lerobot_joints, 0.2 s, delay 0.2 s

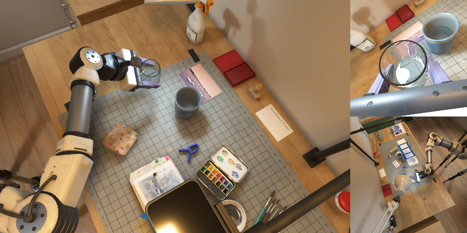R joints 53 99 -90 117 -132 73 95, 844 20 137, 77 -11 -63, -27 -95 -17, 63. Torso joints 515. Camera 665 -366 798, 24 32 -92, 87 -49 5
{"j1.pos": 53.0, "j2.pos": 99.5, "j3.pos": -90.2, "j4.pos": 117.0, "j5.pos": -132.1, "j6.pos": 72.9, "j7.pos": 94.6, "grip.pos": 58, "t1.pos": 514.5}

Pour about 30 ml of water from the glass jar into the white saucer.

{"j1.pos": 61.1, "j2.pos": 97.2, "j3.pos": -87.4, "j4.pos": 118.1, "j5.pos": -132.3, "j6.pos": 76.6, "j7.pos": 104.3, "grip.pos": 49, "t1.pos": 514.1}
